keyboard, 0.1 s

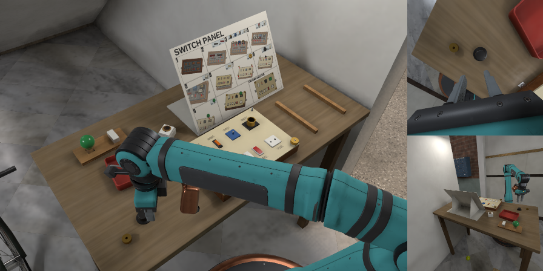R -120 783 486, 1 100 1, -2 -1 100, 40. Base. Camera 1710, 1 72 69, 100 -2 0

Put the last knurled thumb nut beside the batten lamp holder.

> a15 f11 s9 q2
